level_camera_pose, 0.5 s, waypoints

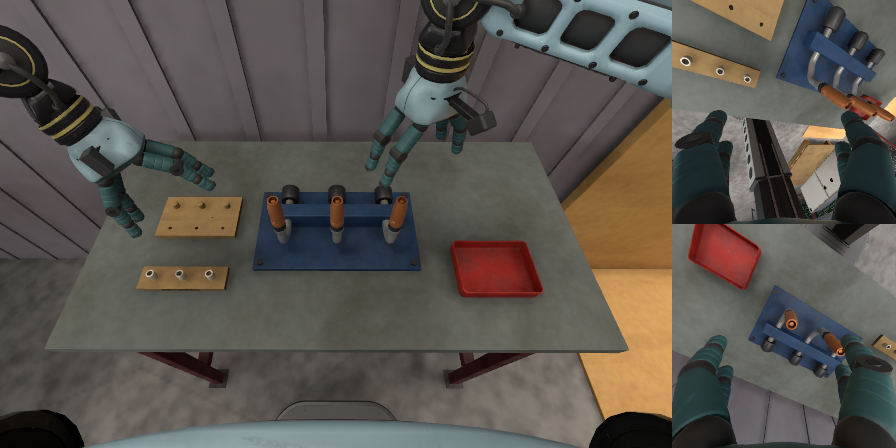R 119 343 348, 0 100 0, -87 0 -50, 112, tips 19 -66 131, 19 66 131, -19 66 131, -19 -66 131. L -250 385 295, 41 91 -9, 85 -35 39, 112, tips 19 66 131, 19 -66 131, -19 -66 131, -19 66 131. Base. Head 0 57. Camera 633, 0 84 55, 100 0 0
R530586337500600500413500450112t500500500i500500500m500500500r500500500 L438596324541591491585465539112t500500500i500500500m500500500r500500500 B500500500 E500500

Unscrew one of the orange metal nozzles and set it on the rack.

L475586329500600500592500538112
